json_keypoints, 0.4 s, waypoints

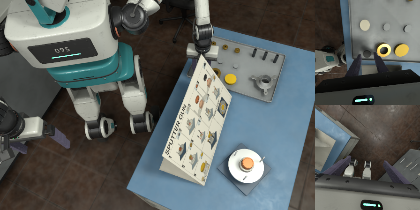R 433 -79 358, 0 0 -100, 0 -100 0, 128. L 45 477 36, 8 -3 -100, 30 95 0, 47. Base. Camera 726 337 1127, -44 -6 -89, 9 99 -12
{"right": {"points": [433.1, -79.3, 477.6, 433.2, -5.3, 357.6, 433.1, -153.3, 357.6]}, "left": {"points": [35.2, 480.6, 155.7, 55.5, 509.4, 36.2, 35.1, 445.3, 36.2]}, "base": [0.0, 0.0, 0.000]}

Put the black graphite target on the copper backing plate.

{"left": {"points": [33.4, 479.2, 138.3, 53.7, 508.1, 18.7, 33.3, 443.9, 18.7]}}
